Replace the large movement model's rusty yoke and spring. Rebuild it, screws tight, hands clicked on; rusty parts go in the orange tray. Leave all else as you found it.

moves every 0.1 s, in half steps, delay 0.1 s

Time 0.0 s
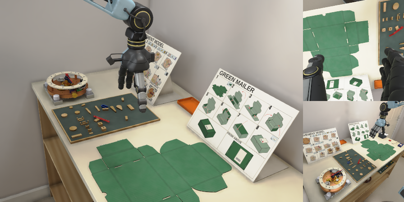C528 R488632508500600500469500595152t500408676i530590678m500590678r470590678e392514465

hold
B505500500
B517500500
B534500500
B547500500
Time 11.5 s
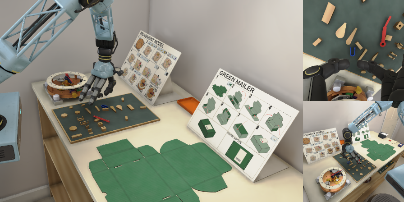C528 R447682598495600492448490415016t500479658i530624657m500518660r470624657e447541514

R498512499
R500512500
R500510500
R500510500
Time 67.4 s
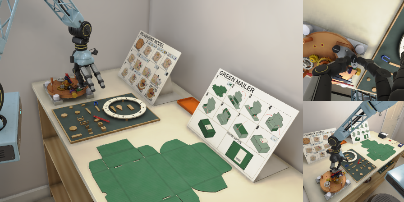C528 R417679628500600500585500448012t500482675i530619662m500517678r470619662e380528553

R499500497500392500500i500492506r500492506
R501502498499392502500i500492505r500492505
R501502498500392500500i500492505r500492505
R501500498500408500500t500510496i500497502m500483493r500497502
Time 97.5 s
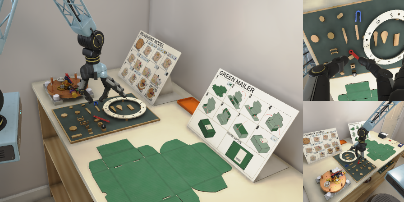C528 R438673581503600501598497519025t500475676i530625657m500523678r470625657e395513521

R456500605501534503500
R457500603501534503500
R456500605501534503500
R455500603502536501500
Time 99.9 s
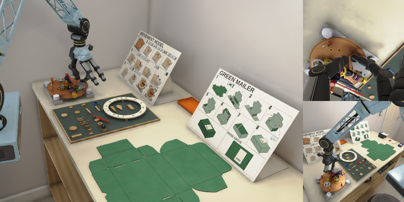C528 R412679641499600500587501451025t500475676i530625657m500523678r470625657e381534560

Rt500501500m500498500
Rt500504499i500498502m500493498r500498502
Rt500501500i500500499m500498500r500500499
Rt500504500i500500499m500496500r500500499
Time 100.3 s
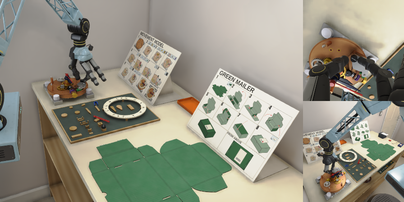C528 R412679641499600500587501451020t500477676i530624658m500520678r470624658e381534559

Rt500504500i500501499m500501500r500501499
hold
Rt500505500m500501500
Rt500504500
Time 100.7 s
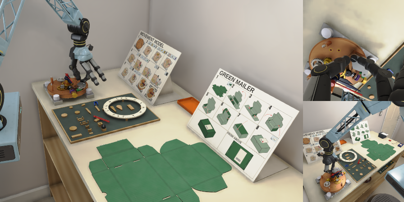C528 R412679641499600500587501451017t500481676i530625657m500521678r470625657e381534559

Rt500502500i500499501m500496499
Rt500509496i500495505m500484494r500495505
Rt500516493i500493506m500473488r500493506
Rt500519491i500493506m500470486r500493506
R500500500500478500500t500516493i500492506m500476489r500492506
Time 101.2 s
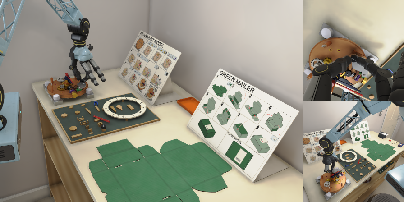C528 R412679641499600500587501451008t500485674i530619662m500516676r470619662e381534559

R498502499500438500500t500510496i500492506m500484494r500492506
R496506500500404500500i500492506m500487495r500492506
R496506500500392500500t500505498i500492505m500485494r500492505
R496506500500390500500
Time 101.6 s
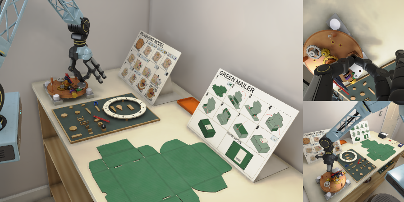C528 R413678641500600500600500503000t500490672i530610668m500512675r470610668e387533557

R496506498500390500500t500507497m500483493
R496506498502390501500i500495502m500482492r500495503
R496508498501390503500t500508496i500494503m500481491r500494503
R496508498499390502500
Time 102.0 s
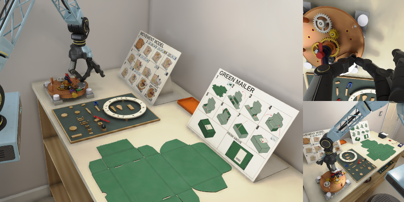C528 R413678641500600501570499571000t500490672i530603672m500512675r470604672e396533554

R495508498499392502500t500509496i500496503m500479490r500495502
R495508498499394502500t500510495i500496502m500478489r500496502
R495508498499414502500t500509496i500499501m500480490r500499501
R495506498499452502500t500500499i500509494m500490496r500510495
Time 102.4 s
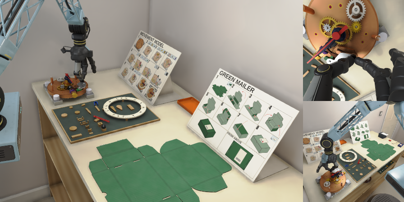C528 R413678642500600500508500600000t500490672i530599674m500512675r470599674e405535552

R495506496499484502500t500490502i500519488m500504501r500516490
Rt500485504i500520487m500510503r500516490
Rt500484504i500518487m500512503r500516489
Rt500484504m500513504r500512491
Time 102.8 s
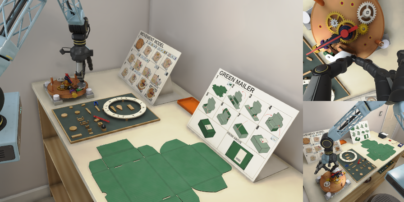C528 R413678641500600500501500600014t500480675i530620661m500517676r470616664e406535551

Rt500494501m500511503r500508493
R500500500500504500500t500499501m500502501
R500498500500536500500t500502500m500498500
R500498500500574500500m500496499
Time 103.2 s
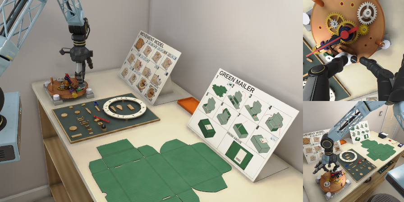C528 R413679641499600500509500600028t500474676i530625657m500525679r470624657e405536552

R498498499500598500500
R498498499500606500500
R500498500500608500500
R500500500500608500500
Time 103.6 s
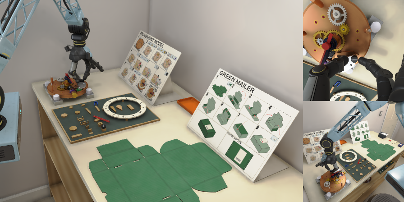C528 R412678641499600500573500569024t500475676i530625657m500523678r470624657e396534555

R500500500500608500500
R500500500498606499500
R500498500498606499500t500502500m500498500
R500500500500606500500t500506500m500495500
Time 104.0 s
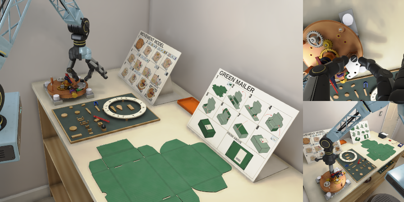C528 R412678641499600500600501500024t500475676i530625657m500522678r470624657e386533558

R500500500500604500500m500495500
R500500500500574500500t500506500m500495500
R499502502t500505500m500499500
R500502500501472498500t500503498i500499501m500493497r500499501
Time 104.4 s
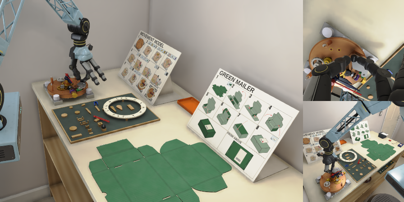C528 R412678641499600500587501450015t500481676i530625657m500519679r470624657e380534560

R498502499501424498500t500509496i500495505m500484493r500495504
R501502498500396500500t500514493i500493506m500474488r500493506
R501500498500390500500t500515493i500492506m500472487r500492506
R498500499500392500500t500511495i500491507m500478491r500492506
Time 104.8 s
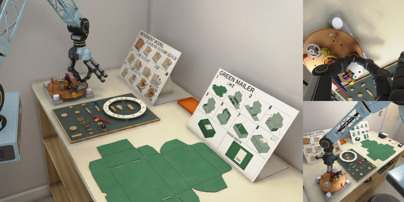C528 R412679641500600500600500510011t500483675i530616664m500517677r470618662e387533557

R498502499500392500500t500508497m500485495r500492506
R498504499500392500500t500502500i500501499m500493498r500493505
R497508497499392502500i500505496
R497508497499394502500
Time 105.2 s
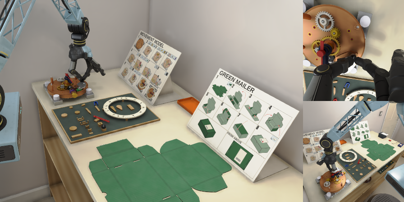C528 R413678641500600501565499576000t500489672i530609669m500513676r470610668e396533554

R497508497499394502500t500498501i500507495m500494498
R497508497500396500500t500499501i500504497m500493498
R497508497499426502500t500497501i500505496m500496498r500502499
R497508497499466502500t500492503i500506495m500502501r500509494
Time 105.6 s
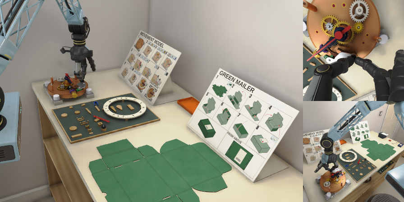C528 R413678641500600501504499600000t500489672i530613666m500512676r470610668e405535552

R497506497499522502500t500487504i500509493m500509502r500512491
R497506497499568502500t500486504i500510492m500510503r500513490
R497506497499598502500t500484504m500512503
R500506500498608499500t500492501m500510502
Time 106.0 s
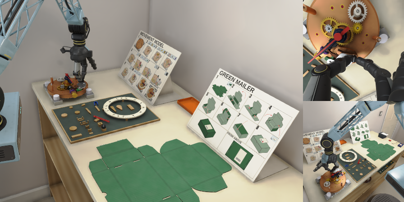C528 R412678641499600500537500593020t500477676i530624658m500521678r470624657e401534553

R500500500498610499500t500497500m500506501
R500498500500610500500m500501500
R500498500500608500500t500501500m500498500
R500500500500608500500
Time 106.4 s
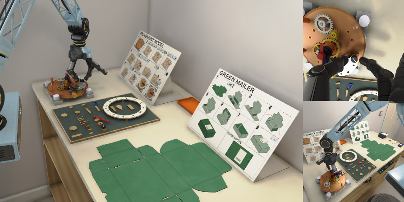C528 R412678641499600500591501540028t500474676i530624658m500525679r470625657e391533556

R497498501500608500500t500501500
R500500500500608500500t500504500m500495500
R501498498500606500500t500505500m500494500e459502513
R500500500500580500500t500505500m500494500
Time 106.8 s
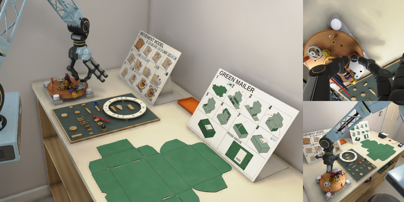C528 R412678641499600500594501466021t500477676i530624658m500521679r470625657e382533559

R500502500498540499500t500505500m500498499
R500502500498484499500t500505500
R500502500501432498500t500501500m500496499
R501500498503400499500t500506497i500499501m500486495r500497502
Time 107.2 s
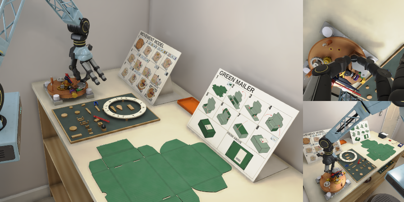C528 R412679641500600500595500468016t500481676i530624658m500520678r470625657e382534559

R501500498500392500500t500512494i500495504m500475490r500494505
R498502499500392500500t500517492i500491507m500470486r500492507
R498502499500392500500t500516493i500491507m500472487r500492506
R498500499500392500500t500512495i500492506m500477490r500492506
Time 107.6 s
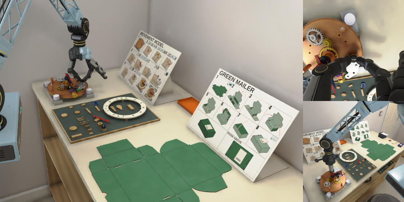C528 R413679641500600501591500542011t500483675i530616664m500517678r470618663e392533556

R498502499499392502500t500508497i500492505m500482493r500492506
R498502499499392502500t500504499i500493504m500488496r500492505
R498502499501394503500t500501500i500497502m500492498r500496503
R498504499502396501500i500502499r500501499
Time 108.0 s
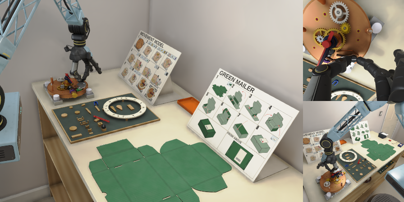C528 R413678641500600500537500593012t500482675i530608669m500518678r470608669e401535553

R498502499500418500500i500502499m500496499r500503498
R496502498500458500500t500501500i500499500m500499500r500501499
R496502498500510500500t500500499m500500499
R499502497499560502500m500501500
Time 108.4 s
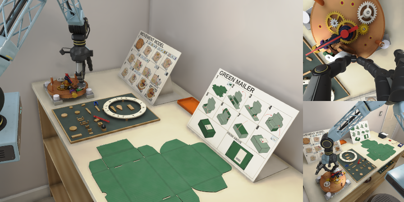C528 R413678641500600501504499600014t500482675i530608669m500519679r470610668e405535552

R498502499499594502500t500499499
R500500500500606500500t500498500m500501500
R500498500500608500500t500496500m500503499
R501498498500608500500
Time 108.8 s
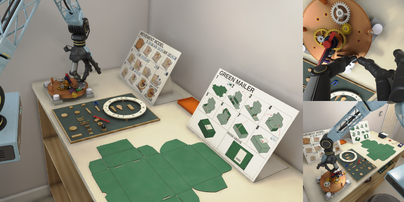C528 R412678641499600500567500574018t500480675i530608669m500521679r470610668e397534554

R501500498500608500500m500502499
R498500499498608499500i500506497m500501500r500505497
R497498501498608499500t500497501i500516488r500514489
R499500502500608500500t500501501i500515489m500497500r500514489
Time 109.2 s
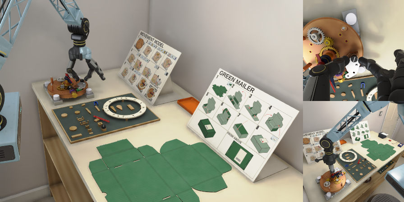C528 R412678641499600500600501507022t500477675i530614665m500523678r470615665e387533557

R502500501500608500500t500502501m500493500
R503500499500588500500t500503501m500491501
R500500500500548500500t500504500i500501499m500496500r500501499
R498502499501496498500t500504500m500501500
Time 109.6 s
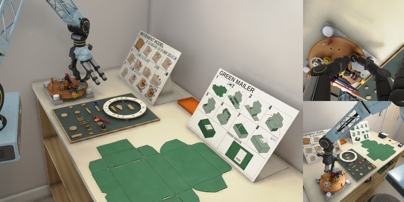C528 R412678641499600500587501450016t500479676i530624657m500518679r470625657e380534560

R498502499500440500500t500505500
R498502499500404500500t500504498i500499501m500489496r500498501
R503502499500392500500t500509496i500493506m500476491r500493506
R501502498500392500500t500515493m500467486r500493506
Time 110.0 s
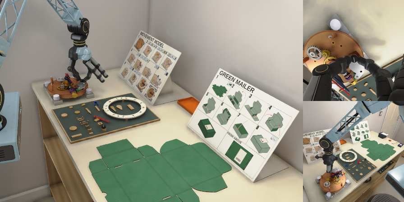C528 R412679641500600500600500502013t500482675i530623658m500518678r470622659e386533558

R498500499500392500500i500493506m500470486r500492506
R498500499500392500500i500492506m500471487r500492506
R496502498502392501500i500492506r500492506
R496502498502392501500t500512495i500492506m500477490r500492505
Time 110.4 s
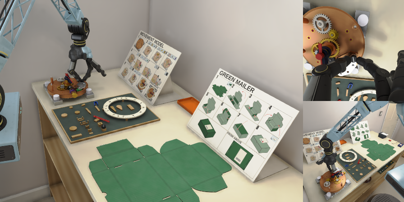C528 R413679641500600500571500570011t500482675i530613666m500517678r470613666e395534555

R497502497500394500500t500509496i500493505m500481492r500492505
R496502498500396500500i500496502r500492505e554512487
R496502498499412502500t500506498i500499500m500488496r500498502
R498500499499450502500t500501500i500503498m500498500r500503498
